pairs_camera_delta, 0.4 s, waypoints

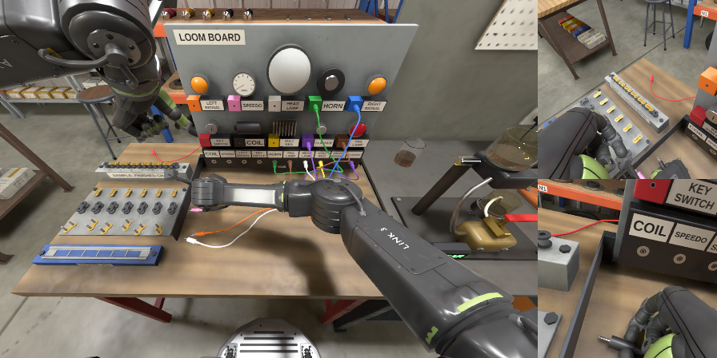R -210 58 684, -38 55 75, 26 -71 65, 0, tips 18 35 106, 19 56 107, 7 43 66, -10 41 58, -21 40 53. L -186 -97 390, 27 40 88, 93 13 -34, 11, tips 18 -28 106, 17 -65 108, 7 -44 74, -10 -40 66, -22 -39 59. Base. Head 0 47. Camera 538, 0 -68 -73

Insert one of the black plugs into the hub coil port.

R: position x=+0 y=-10 z=-12 grip=-1 thumb thumb_x=+1 thumb_y=+10 thumb_z=-5 index index_x=+2 index_y=-10 index_z=-5 middle middle_x=+0 middle_y=+1 middle_z=-3 ring ring_x=+0 ring_y=+3 ring_z=-2 little little_x=+0 little_y=+1 little_z=-2 | L: position x=+0 y=+0 z=+0 grip=+1 thumb thumb_x=+0 thumb_y=+0 thumb_z=+0 index index_x=+0 index_y=+0 index_z=+0 middle middle_x=+0 middle_y=+0 middle_z=+0 ring ring_x=+0 ring_y=+0 ring_z=+0 little little_x=+0 little_y=+0 little_z=+0 | base forward=+0 left=+0 turn_left=+0.0 | head pan=+0.1 tilt=+0.0
